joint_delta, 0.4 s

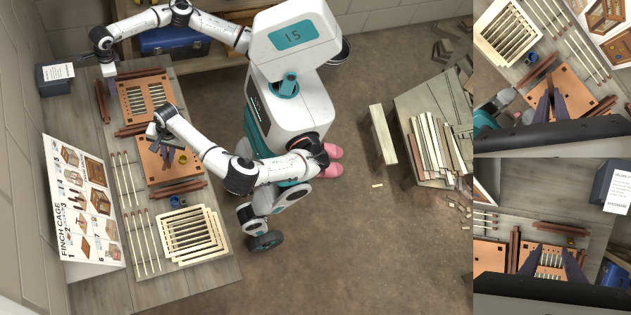R joints 102 38 -97 60 -82 95 -159, 587 -327 1008, 0 -1 -100, 1 -100 1, 50. L joints 118 12 -111 86 -62 80 -56, 460 26 1017, 0 2 -100, 84 -54 -1, 11. Torso joints 362. Base. Camera 612 706 2328, -26 -41 -87, -94 32 12

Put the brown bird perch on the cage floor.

L497425495425526498661489 B500500500
